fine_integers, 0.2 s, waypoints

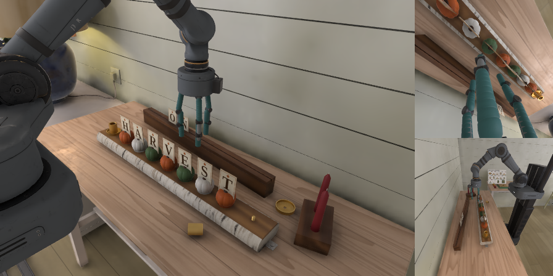R 550 54 167, -1 0 -100, -100 9 1, 71. Base. Camera 22 -456 570, 66 57 -49, 67 -74 3
55013,5432,16661,21234,-23132,-113,7108,0,0,0

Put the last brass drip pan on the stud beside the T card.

55939,2467,16061,22979,-21390,-111,7111,4,17,0
